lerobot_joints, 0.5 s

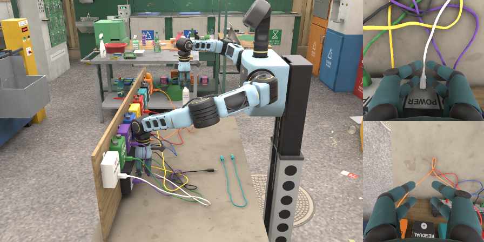R joints 101 80 -89 121 -83 98 122, 397 -322 1116, 2 0 -100, -17 98 0, 30, tips 18 -23 131, 19 23 131, -19 23 131, -19 -24 131. L joints 84 39 -108 76 -90 68 130, 545 237 906, 1 0 -100, -4 100 0, 6, tips 18 13 129, 19 -9 129, -19 -15 130, -19 14 130. Torso joints 783. Base. Camera 330 1406 1657, 4 -91 -40, -100 -4 -1
{"right_j1.pos": 100.6, "right_j2.pos": 79.7, "right_j3.pos": -88.7, "right_j4.pos": 120.8, "right_j5.pos": -83.2, "right_j6.pos": 97.9, "right_j7.pos": 121.7, "right_grip.pos": 27, "right_thumb_x.pos": 18.4, "right_thumb_y.pos": -22.7, "right_thumb_z.pos": 130.7, "right_index_x.pos": 18.6, "right_index_y.pos": 23.5, "right_index_z.pos": 130.9, "right_middle_x.pos": -18.6, "right_middle_y.pos": 23.1, "right_middle_z.pos": 131.1, "right_ring_x.pos": -18.6, "right_ring_y.pos": -23.5, "right_ring_z.pos": 131.0, "left_j1.pos": 84.2, "left_j2.pos": 38.8, "left_j3.pos": -107.6, "left_j4.pos": 75.8, "left_j5.pos": -89.8, "left_j6.pos": 67.9, "left_j7.pos": 130.2, "left_grip.pos": 6, "left_thumb_x.pos": 18.4, "left_thumb_y.pos": 13.2, "left_thumb_z.pos": 129.3, "left_index_x.pos": 18.6, "left_index_y.pos": -9.4, "left_index_z.pos": 129.2, "left_middle_x.pos": -18.6, "left_middle_y.pos": -14.7, "left_middle_z.pos": 129.7, "left_ring_x.pos": -18.6, "left_ring_y.pos": 13.5, "left_ring_z.pos": 130.0, "t1.pos": 783.3, "forward.pos": 0.0, "left.pos": 0.0, "turn_left.pos": 0.0}

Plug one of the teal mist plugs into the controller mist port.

{"right_j1.pos": 98.0, "right_j2.pos": 74.6, "right_j3.pos": -85.5, "right_j4.pos": 125.9, "right_j5.pos": -81.0, "right_j6.pos": 97.3, "right_j7.pos": 80.0, "right_grip.pos": 27, "right_thumb_x.pos": 18.4, "right_thumb_y.pos": -22.7, "right_thumb_z.pos": 130.8, "right_index_x.pos": 18.6, "right_index_y.pos": 23.8, "right_index_z.pos": 130.7, "right_middle_x.pos": -18.6, "right_middle_y.pos": 23.1, "right_middle_z.pos": 131.2, "right_ring_x.pos": -18.6, "right_ring_y.pos": -23.5, "right_ring_z.pos": 131.1, "left_j1.pos": 87.6, "left_j2.pos": 44.0, "left_j3.pos": -107.7, "left_j4.pos": 86.8, "left_j5.pos": -91.2, "left_j6.pos": 70.1, "left_j7.pos": 135.9, "left_grip.pos": 29, "left_thumb_x.pos": 18.7, "left_thumb_y.pos": 24.1, "left_thumb_z.pos": 131.3, "left_index_x.pos": 18.6, "left_index_y.pos": -24.2, "left_index_z.pos": 131.5, "left_middle_x.pos": -18.6, "left_middle_y.pos": -24.2, "left_middle_z.pos": 131.4, "left_ring_x.pos": -18.6, "left_ring_y.pos": 23.8, "left_ring_z.pos": 131.8, "t1.pos": 783.4, "forward.pos": -0.1, "left.pos": 0.0, "turn_left.pos": 0.0}
